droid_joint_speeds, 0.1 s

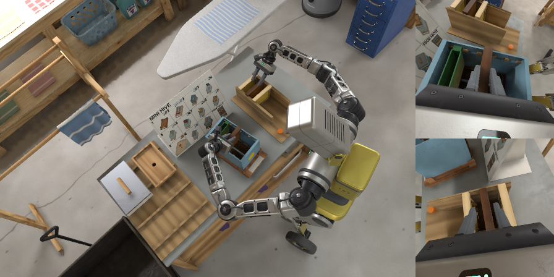R joints 54 46 -35 61 -85 87 -71, 556 -313 956, 18 64 -75, 96 -28 -1, 39. L joints 69 36 -71 80 -65 67 -64, 498 46 978, -9 -75 -65, -99 13 -1, 21. Torso joints 435. Base. Camera 2 574 2486, 35 -28 -89, -83 -53 -16

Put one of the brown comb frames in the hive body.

[0.00, 0.00, 0.00, 0.00, 0.00, 0.00, 0.00, 0.65, -0.10, -0.01, -0.01, -0.05, -0.02, -0.05, -0.10, 1.00, 0.000, 0.000, 0.000, 0.00]
